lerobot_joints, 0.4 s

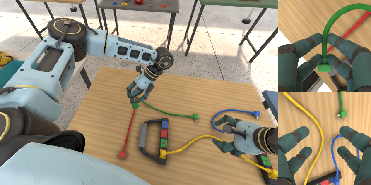R joints 73 67 -79 138 70 -67 57, 398 -132 155, 31 32 -90, 90 19 38, 43, tips 18 -30 131, 19 30 131, -19 29 131, -19 -29 131. L joints 96 37 -112 94 -73 104 20, 388 229 122, -48 32 -82, 67 -47 -58, 3, tips 18 10 132, 19 -10 132, -19 -10 131, -19 10 131. Torso joints 715. Base. Camera 119 37 588, 53 31 -79, 51 -86 0
{"right_j1.pos": 73.0, "right_j2.pos": 67.4, "right_j3.pos": -79.3, "right_j4.pos": 138.2, "right_j5.pos": 70.4, "right_j6.pos": -67.4, "right_j7.pos": 57.3, "right_grip.pos": 39, "right_thumb_x.pos": 18.3, "right_thumb_y.pos": -29.9, "right_thumb_z.pos": 130.9, "right_index_x.pos": 18.6, "right_index_y.pos": 29.5, "right_index_z.pos": 131.3, "right_middle_x.pos": -18.6, "right_middle_y.pos": 29.4, "right_middle_z.pos": 131.3, "right_ring_x.pos": -18.6, "right_ring_y.pos": -29.3, "right_ring_z.pos": 131.0, "left_j1.pos": 96.4, "left_j2.pos": 36.9, "left_j3.pos": -112.5, "left_j4.pos": 93.9, "left_j5.pos": -73.3, "left_j6.pos": 104.1, "left_j7.pos": 19.9, "left_grip.pos": 3, "left_thumb_x.pos": 18.4, "left_thumb_y.pos": 9.8, "left_thumb_z.pos": 131.8, "left_index_x.pos": 18.6, "left_index_y.pos": -9.5, "left_index_z.pos": 131.8, "left_middle_x.pos": -18.6, "left_middle_y.pos": -9.5, "left_middle_z.pos": 131.0, "left_ring_x.pos": -18.6, "left_ring_y.pos": 10.2, "left_ring_z.pos": 131.1, "t1.pos": 715.2, "forward.pos": 0.0, "left.pos": 0.0, "turn_left.pos": 0.0}

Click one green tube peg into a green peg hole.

{"right_j1.pos": 75.4, "right_j2.pos": 42.2, "right_j3.pos": -83.4, "right_j4.pos": 136.6, "right_j5.pos": 53.3, "right_j6.pos": -75.0, "right_j7.pos": 75.3, "right_grip.pos": 39, "right_thumb_x.pos": 18.3, "right_thumb_y.pos": -30.0, "right_thumb_z.pos": 130.8, "right_index_x.pos": 18.6, "right_index_y.pos": 30.1, "right_index_z.pos": 131.2, "right_middle_x.pos": -18.6, "right_middle_y.pos": 30.1, "right_middle_z.pos": 131.2, "right_ring_x.pos": -18.6, "right_ring_y.pos": -29.3, "right_ring_z.pos": 131.0, "left_j1.pos": 92.9, "left_j2.pos": 31.5, "left_j3.pos": -111.5, "left_j4.pos": 76.5, "left_j5.pos": -55.1, "left_j6.pos": 105.7, "left_j7.pos": 38.2, "left_grip.pos": 0, "left_thumb_x.pos": 18.5, "left_thumb_y.pos": -32.1, "left_thumb_z.pos": 96.3, "left_index_x.pos": 18.6, "left_index_y.pos": 41.8, "left_index_z.pos": 72.2, "left_middle_x.pos": -18.6, "left_middle_y.pos": 39.6, "left_middle_z.pos": 75.3, "left_ring_x.pos": -18.6, "left_ring_y.pos": -39.0, "left_ring_z.pos": 75.4, "t1.pos": 715.2, "forward.pos": 0.0, "left.pos": 0.0, "turn_left.pos": 0.0}
